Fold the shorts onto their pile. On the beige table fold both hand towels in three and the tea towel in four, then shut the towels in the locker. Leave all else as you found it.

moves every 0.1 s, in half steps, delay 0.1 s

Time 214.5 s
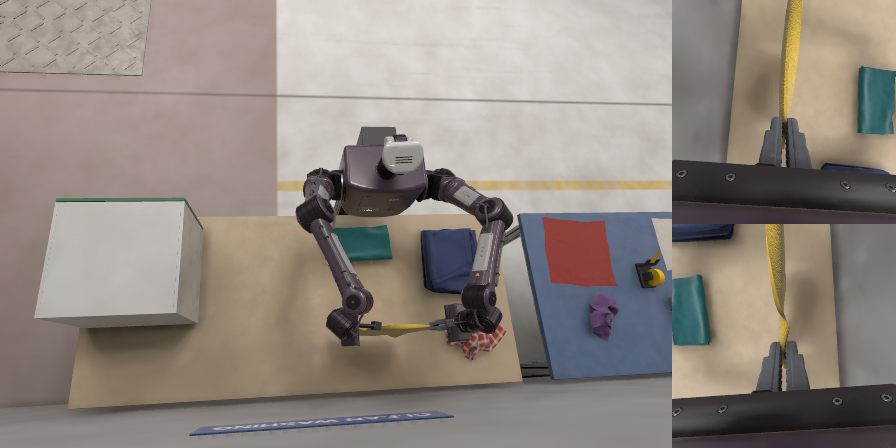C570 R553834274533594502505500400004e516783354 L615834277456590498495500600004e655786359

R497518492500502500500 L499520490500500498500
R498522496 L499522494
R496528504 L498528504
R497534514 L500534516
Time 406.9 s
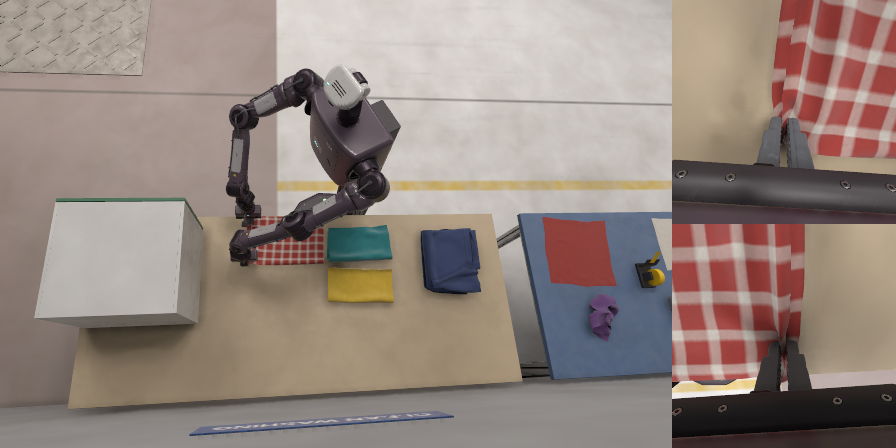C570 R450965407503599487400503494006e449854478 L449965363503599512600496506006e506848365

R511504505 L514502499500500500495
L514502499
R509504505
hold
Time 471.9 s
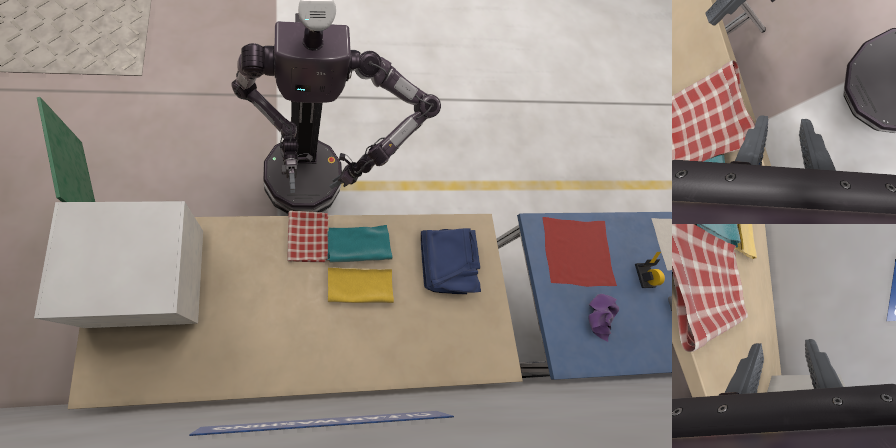C570 R498927432510509401501400491044e438903551 L540935447439578488536541583033e634854504

L387494493479498538500e472568507
L397490492480494540500e471570517
L409486491479488538500e468572525
L424484485479482536500e467572533
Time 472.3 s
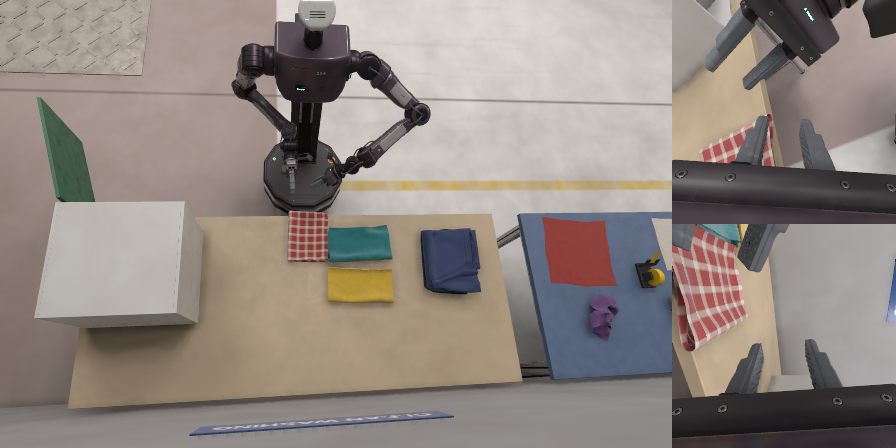C570 R498927432510509401501400491044e438903551 L517934444420555477520562576033e628868505

L440484482479478534500e466570541
L458488480481472530500e464566550
L476492478482466526500e463560556
L490494477482464522500e460556562
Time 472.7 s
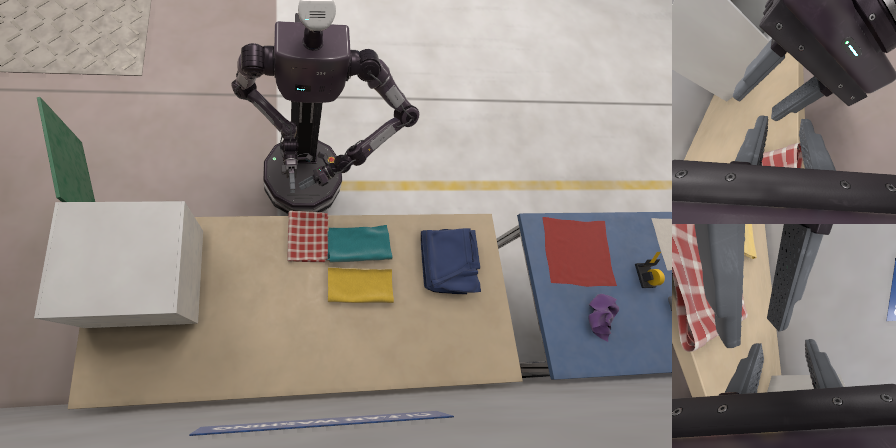C570 R498927432510509401501400491044e438903551 L505932440416530456491574567033e621883513

L500488476475462514500e454554567
L508478475466460505500e448552569
L516472476463458495500e446546567
L524472480465458487500e444538564
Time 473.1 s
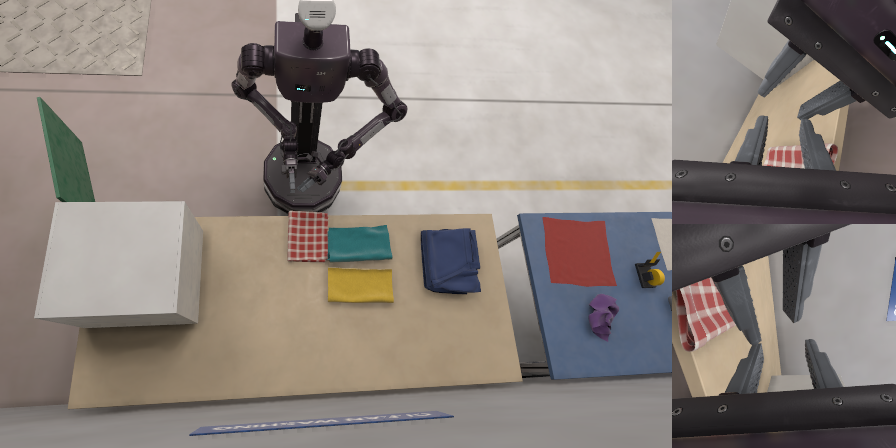C570 R498927432510509401501400491044e438903551 L506929434430512429469584545033e611895527

L533474483468458483500e445530557
L541480488476460478500e449522553
L546488494482462476500e453516551
L550496497488462475500e454512547
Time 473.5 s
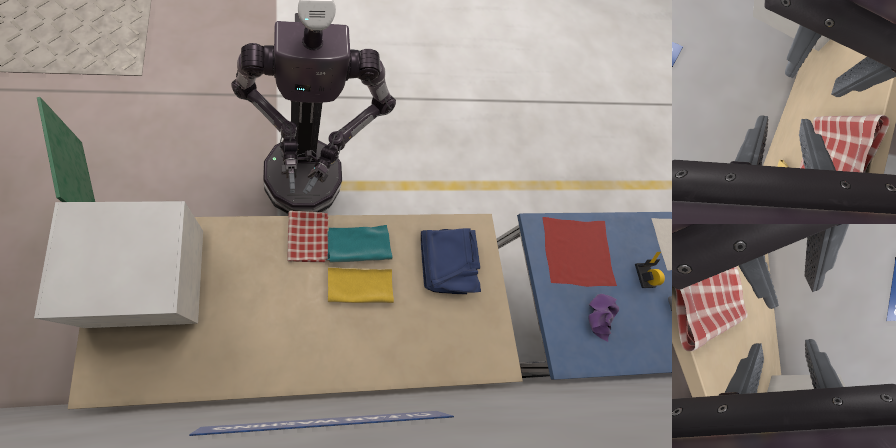C570 R498927432510509401501400491044e438903551 L514924431456504410473595517033e600901540

L551502503492466477500e458510542
L549506507496470478500e464506540
L547508510500472478500e467504533
L541508510502476480500e470502527
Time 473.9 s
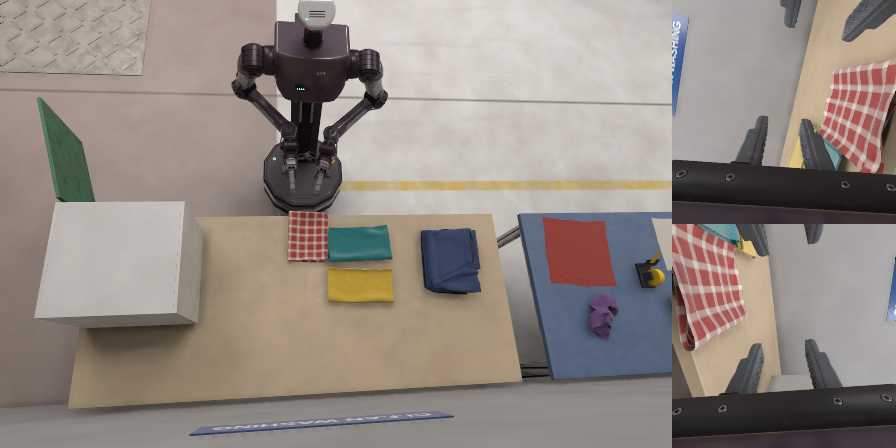C570 R498927432510509401500400491044e438903551 L525925431480505402488599508033e591903550

L535510511502480484500e476500522
L529508509501484488500e480500518
L519506508501490492500e485500513
L511502505502494496500
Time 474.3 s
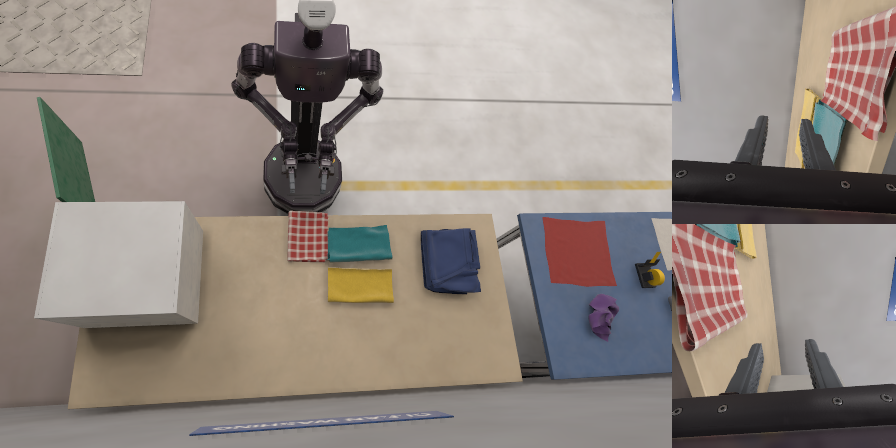C570 R498927432510509401500400491044e438903551 L532927433494508400498600508033e586903555

L504500504
hold
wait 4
L498498500
hold
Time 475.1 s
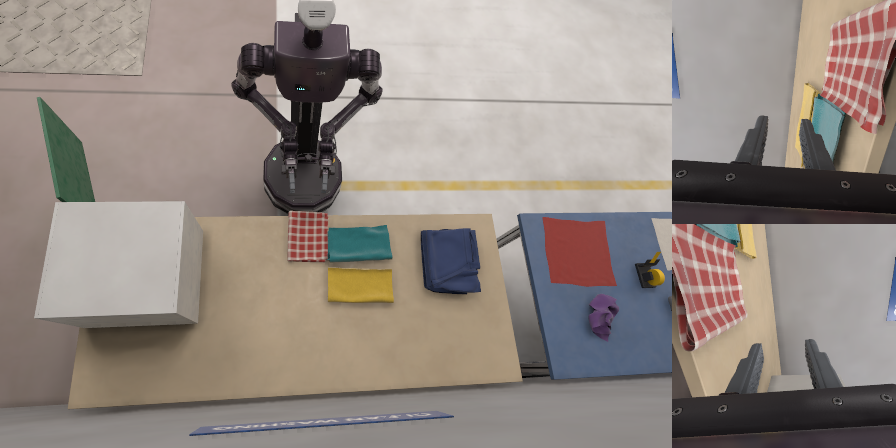C570 R498927432510509401500400491044e438903551 L533927434496509400499600509033e585903556

hold
hold
R500502502 L500502502
R500510502e500512498 L500510502e500512500
R500522502e500528500 L500522502e500526500
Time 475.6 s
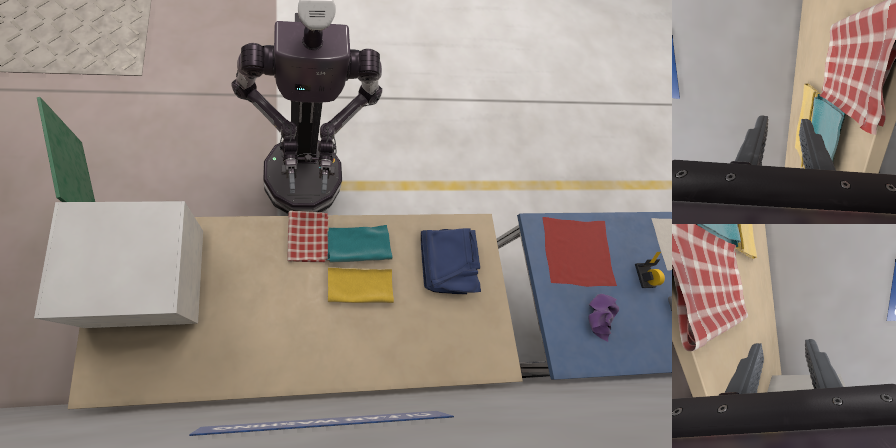C570 R498928432510509401500400491044e438903551 L533928433496509400499600509033e585903556

R500536502e500538500 L500536502e500538500
R500546502e502542498 L500546502e500542498
R500550502e502542498 L500550502e498542498
R500544502e502540500 L500542502e498540500
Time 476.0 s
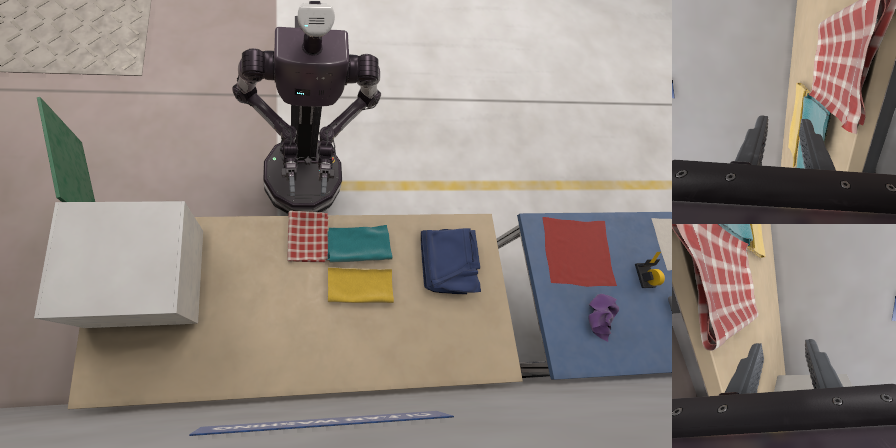C570 R498937432510509401501400491044e438911551 L533937433496509400499600509033e585911556

R500538502e500540500 L500538502e500540500
R500540502e500540500 L500540502e500542498
R500540502e500542500 L500542502e500542498
R500538500e500542500 L500540502e500542500
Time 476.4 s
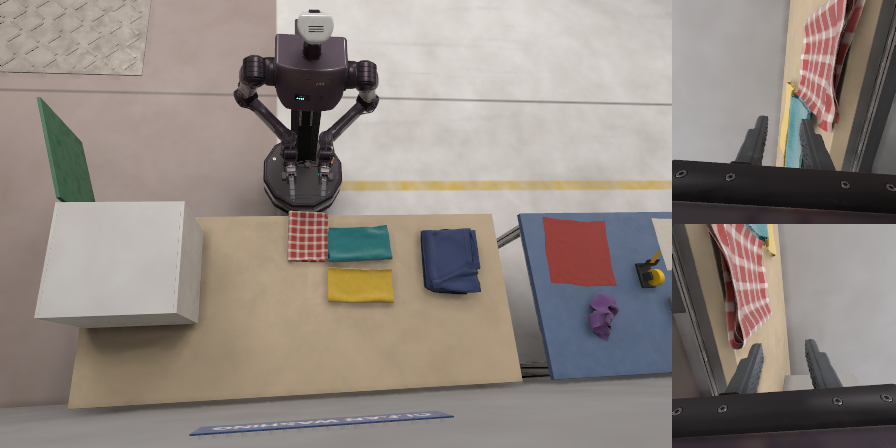C570 R498947432510509401501400491044e438919551 L533946433496509400499600509033e585920556

R500538500e500542500 L500540502e500542500
R500538502e500542500 L500538502e500542500
R500540502e498542500 L500538502e500542500
R498540502e498540500 L500538502e500542500
